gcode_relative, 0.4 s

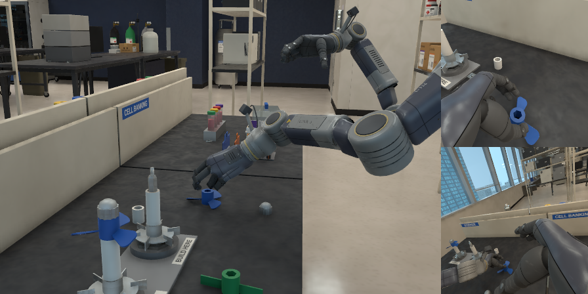R 535 -88 365, -2 85 -52, 94 19 27, 96, tips 15 -12 123, 21 106 124, 4 106 125, -13 107 122, -28 104 102. L 695 208 63, 54 -31 -79, -50 -86 -1, 51, tips 15 -14 124, 24 -80 126, 6 -80 125, -10 -40 65, -21 -39 60. Base. Camera 226 1157 438, 40 -88 -26, -91 -42 1

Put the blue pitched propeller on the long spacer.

T2 G91 G1 X0.1 Y0.5 Z-26.0 A-0.2 B0.5 C0.0 S19.2
T2 M100 (thumb) 0.0 -8.2 0.1
T2 M100 (index) 0.0 8.5 0.1
T2 M100 (middle) 0.0 6.3 0.1
